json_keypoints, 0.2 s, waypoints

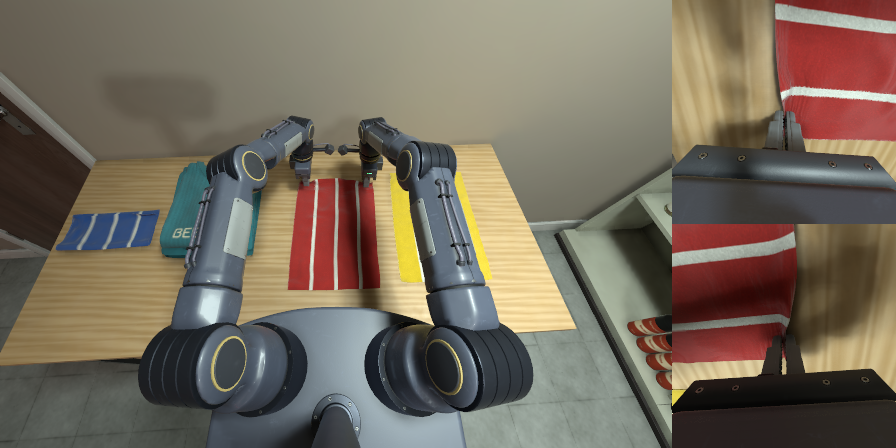R 651 -108 813, -6 0 -100, 100 -2 -6, 5. L 656 105 813, -6 0 -100, -100 1 6, 3. Base. Head 0 60. Camera 40 0 1591, 49 0 -87, 0 -100 0
{"right": {"points": [658.6, -108.0, 932.9, 638.7, -107.9, 813.9, 663.7, -108.3, 812.4]}, "left": {"points": [663.6, 104.8, 933.0, 644.4, 105.0, 814.0, 667.4, 104.8, 812.5]}, "base": [0.0, 0.0, 0.000], "head": [-0.002, 1.052]}

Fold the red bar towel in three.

{"right": {"points": [655.7, -108.0, 929.9, 634.8, -107.9, 811.0, 661.0, -108.3, 809.3]}, "left": {"points": [660.8, 104.7, 929.9, 639.5, 105.0, 811.1, 665.4, 104.7, 809.3]}, "base": [-0.1, 0.1, 0.000], "head": [0.000, 1.052]}
